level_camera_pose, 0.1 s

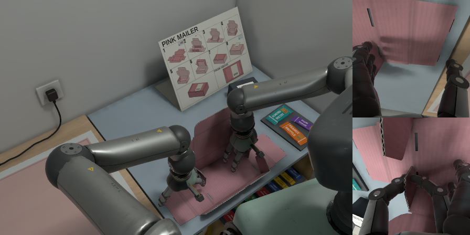R 255 1019 761, 22 96 19, -78 29 -56, 0, tips 0 -11 145, 23 79 144, 0 4 145, -23 78 145. L 18 1010 595, 0 98 18, -82 10 -56, 126, tips 0 76 145, 23 -74 146, 0 -74 146, -23 -76 146. Base. Camera 1059, 0 74 67, 100 0 0
R564755440522596519422529444000t500500500i500500500m500500500r500500500 L505753399500598518418510444126t500500500i500500500m500500500r500500500 B500500500

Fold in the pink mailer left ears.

R564756440523595519422530445000t500527484i500499501m500470482 L497753392497599513417505444126r500501500
